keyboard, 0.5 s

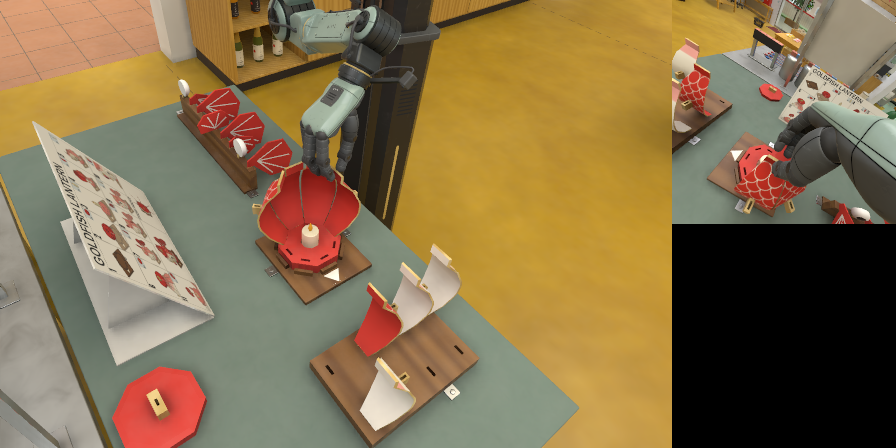R 31 599 711, 8 99 -12, -78 -2 -63, 15, tips 19 39 149, 31 73 150, 8 73 150, -13 48 79. Base. Camera 1584, 4 73 68, 100 -6 0

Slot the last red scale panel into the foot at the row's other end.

> d16 r43 s28 i1 q20 j1
